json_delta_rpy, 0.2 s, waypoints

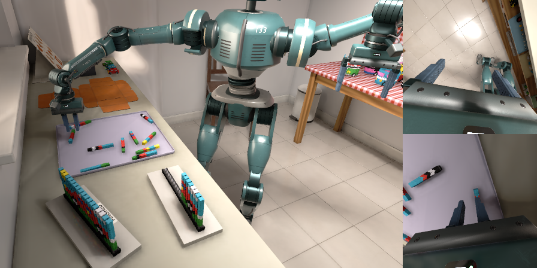R 439 -598 69, 2 3 -100, 53 -84 -2, 24. L 348 391 361, 0 0 -100, 0 -100 0, 110. Base. Camera 1187 164 628, -82 -24 -51, -31 95 4

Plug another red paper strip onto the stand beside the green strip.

{"right": {"position": {"x": 0.3, "y": -19.0, "z": -19.0}, "rotation": {"roll": -1.6, "pitch": 1.0, "yaw": -0.4}}, "left": {"position": {"x": -0.2, "y": 0.0, "z": 0.0}}, "base": {"forward": -0.1, "left": 0.1, "turn_left": 0.0}}
